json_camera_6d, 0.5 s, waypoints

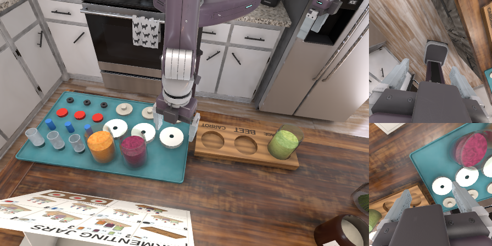R -27 20 611, -7 65 76, -93 -32 19, 94. L 465 -341 782, -8 64 76, -77 45 -45, 94. Base. Camera 641, 8 -64 -76
{"right": {"position": [-0.027, 0.020, 0.611], "rotation": [-0.362, 0.690, -0.627, -0.930, -0.315, 0.189], "gripper": 0.094}, "left": {"position": [0.465, -0.341, 0.782], "rotation": [0.632, 0.624, -0.460, -0.771, 0.447, -0.454], "gripper": 0.094}, "base": [0.000, 0.000, 0.000]}

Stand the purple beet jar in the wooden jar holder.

{"right": {"position": [-0.153, 0.029, 0.606], "rotation": [-0.679, 0.519, -0.519, -0.729, -0.557, 0.398], "gripper": 0.094}, "left": {"position": [0.465, -0.341, 0.782], "rotation": [0.632, 0.623, -0.461, -0.771, 0.447, -0.454], "gripper": 0.094}, "base": [0.000, 0.000, 0.000]}
